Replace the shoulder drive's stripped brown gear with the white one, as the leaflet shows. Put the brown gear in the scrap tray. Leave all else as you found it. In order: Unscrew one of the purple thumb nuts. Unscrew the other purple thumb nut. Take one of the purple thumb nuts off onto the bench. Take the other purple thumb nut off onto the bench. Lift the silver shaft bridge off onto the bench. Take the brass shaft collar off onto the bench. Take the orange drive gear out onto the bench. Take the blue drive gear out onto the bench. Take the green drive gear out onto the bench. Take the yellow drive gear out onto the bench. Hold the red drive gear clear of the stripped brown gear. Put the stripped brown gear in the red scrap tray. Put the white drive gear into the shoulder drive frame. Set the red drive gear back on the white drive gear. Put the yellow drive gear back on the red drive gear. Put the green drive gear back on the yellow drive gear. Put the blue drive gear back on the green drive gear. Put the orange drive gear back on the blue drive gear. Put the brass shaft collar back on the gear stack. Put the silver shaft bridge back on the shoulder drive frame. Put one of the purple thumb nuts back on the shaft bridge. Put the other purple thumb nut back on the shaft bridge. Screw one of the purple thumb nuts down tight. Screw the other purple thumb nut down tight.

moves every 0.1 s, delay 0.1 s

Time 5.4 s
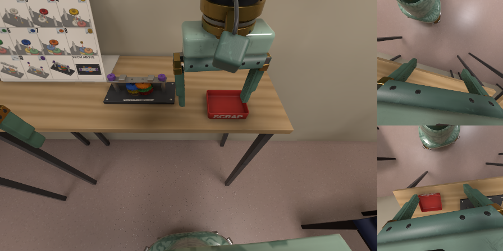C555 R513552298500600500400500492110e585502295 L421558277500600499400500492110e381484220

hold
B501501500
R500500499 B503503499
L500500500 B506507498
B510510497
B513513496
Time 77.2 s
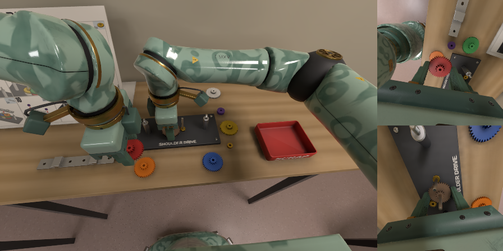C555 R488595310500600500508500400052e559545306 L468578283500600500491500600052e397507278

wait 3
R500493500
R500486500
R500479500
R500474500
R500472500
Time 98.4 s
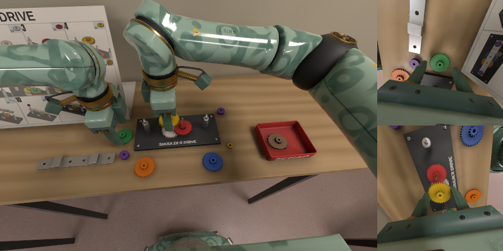C555 R488582310500600500508500400052e559538307 L452594305500600500491500600063e387524275

R500513500 L500501499
R500518499 L500509499
R500519499 L500515499
R500514499 L500513500
R500507499 L500507500
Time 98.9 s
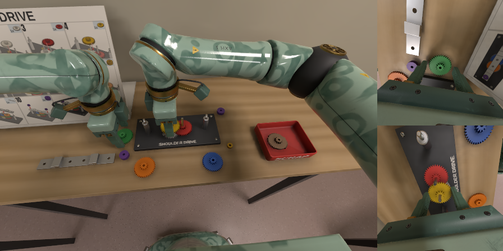C555 R488591310500600500508500400052e559544306 L452599305500600500491500600063e387527276

L500502499
hold
R500500499500500500511 L500499499500500500480
hold
hold
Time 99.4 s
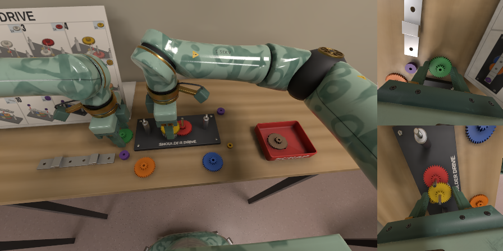C555 R488592310500600500508500400063e559544306 L452599305500600500491500600052e387528276

hold
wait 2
R500495500
R500489500 L500498500
R500484499 L500492500
R501480499 L500485499
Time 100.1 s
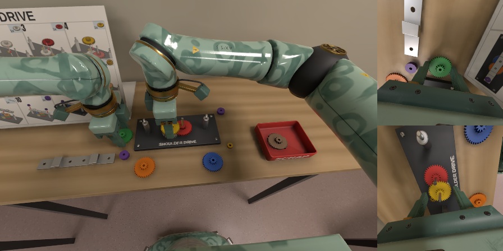C555 R488586310500600500508500400063e559542306 L452597305500600500491500600052e387527276

R504475497 L502475499
R509472493 L506467500
R520479484 L516463501500500500500
R531488476 L527464502
R536495473 L539475503
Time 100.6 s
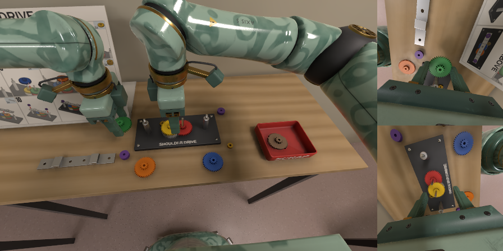C555 R498576302500600501508501400063e567535306 L460580306500600500491500600052e392516278

R537500471 L547487504
R536505471 L550495505
R535511472 L550498505
R528521477 L548500505
R520530483e519526491 L545501505
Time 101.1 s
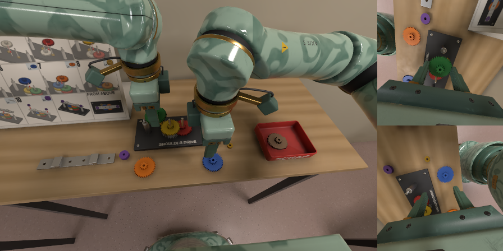C555 R514581289500600501508501400063e583541303 L484578309499600500491500600052e416511289

R511530490 L536504504
R505524495 L526507502
R501514498 L513506501
R500505499 L504504501
R499501499
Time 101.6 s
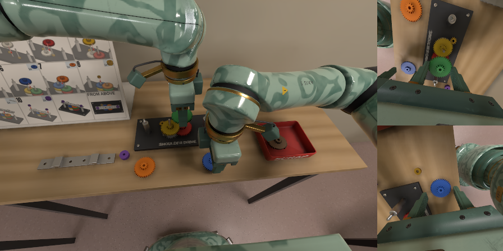C555 R518593287500600500508500400063e587550301 L497581310500600500491500600052e427513293

hold
R500500500
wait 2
L499501499
L499503499
L500504499
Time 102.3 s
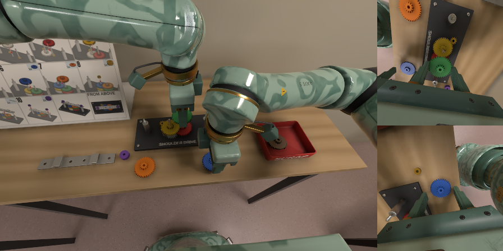C555 R517593287500600500508500400063e587550301 L496582310500600500491500600052e427513293

L500503499
L500504499
L500505500
L500504500
hold
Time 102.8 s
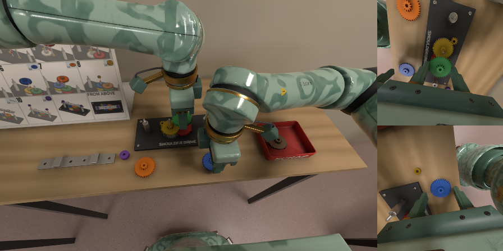C555 R517593287500600500508500400063e587550301 L496584310500600500491500600052e427515293

hold
L500499499
L500500499
L500505499
R500501499500500501500 L500510499
R500508499 L500514500
R501515499 L500516500
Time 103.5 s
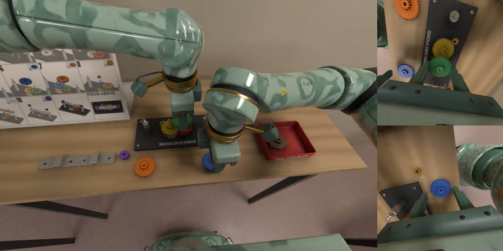C555 R517594287500600500508500400063e587551300 L496588310500600500491500600052e427518294

R501513499 L500512499
R500507499 L500506499
hold
hold
R500500499500500500480 L499500500500500500511
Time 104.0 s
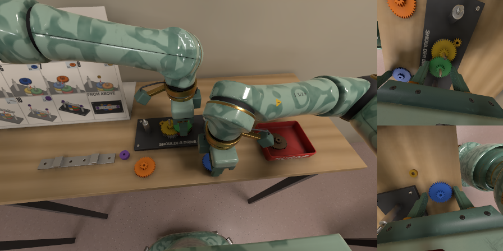C555 R518598287500600500508500400063e588553300 L496592310500600500491500600052e427520295

hold
L500500499
hold
hold
L500499500
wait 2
L500496499
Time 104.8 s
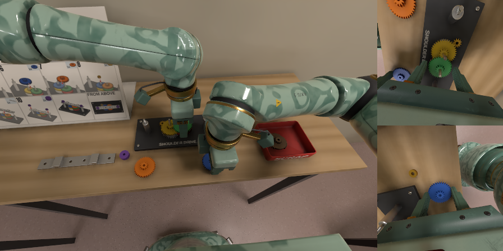C555 R518598286500600500508500400052e588553299 L496592310500600500491500600063e427520295

L500492499
L500488499
R500498500 L500485499
R500492500 L497478496
R500485500 L493473491
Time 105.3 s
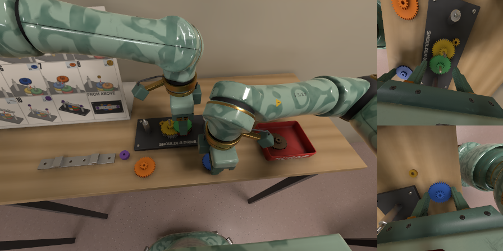C555 R518598286500600500508500400052e587553300 L496586310500600500491500600063e426515293

R499476500 L484479480
R497470502 L475488471
R491466507 L470495466
R484466512 L469500465
R476474519 L470505465
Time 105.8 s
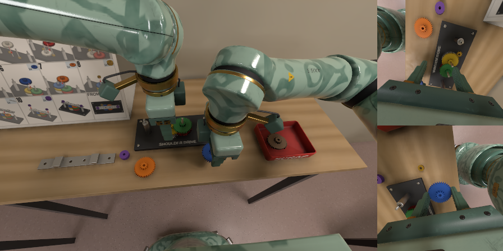C555 R514581290499600500508500400052e583542303 L483578295500600501491499600063e412508287

R469484524 L472511466
R466493527 L476522473
R465498528501500500500 L483530480
R466500527 L491529488
R469502525 L496523495
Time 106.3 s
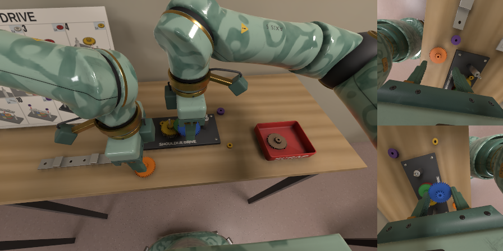C555 R498576302500600499508499400052e566536306 L472589282500600500491500600063e402515284

R476505520 L499514498
R483507514 L500506499
R491507507
hold
R500502500
